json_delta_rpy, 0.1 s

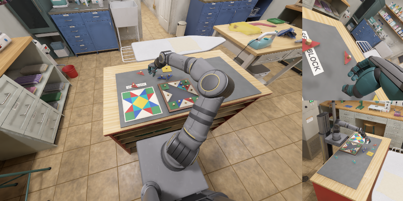R 587 -13 72, 2 1 -100, 93 36 3, 21, tips 13 22 105, 17 56 105, 3 56 105. Base. Head -14 54. Camera 10 140 574, 56 -14 -81, -25 -97 0

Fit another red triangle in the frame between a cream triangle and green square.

{"arm": {"position": {"x": 17.3, "y": 12.1, "z": -1.5}, "rotation": {"roll": 0.0, "pitch": 0.1, "yaw": 0.3}}}
